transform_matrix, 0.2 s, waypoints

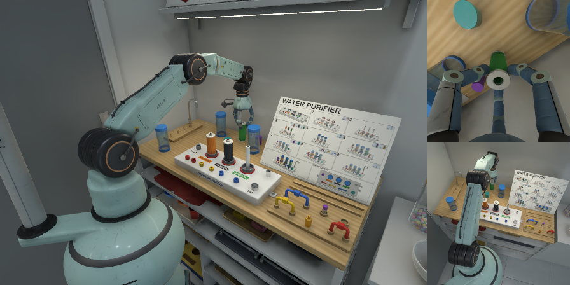R 468 -482 92, 1 -1 -100, 88 -48 1, 36, tips 0 -26 147, 22 13 148, -22 13 147. Base. Camera -599 -226 591, 87 -9 -48, -13 -99 -5
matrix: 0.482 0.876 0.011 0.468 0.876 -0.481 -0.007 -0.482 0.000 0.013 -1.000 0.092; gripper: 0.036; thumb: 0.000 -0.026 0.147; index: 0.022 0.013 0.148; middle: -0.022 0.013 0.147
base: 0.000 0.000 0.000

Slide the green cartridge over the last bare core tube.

matrix: 0.482 0.876 0.011 0.468 0.876 -0.481 -0.007 -0.482 0.000 0.013 -1.000 0.093; gripper: 0.020; thumb: 0.000 -0.019 0.144; index: 0.011 0.007 0.143; middle: -0.013 0.007 0.143
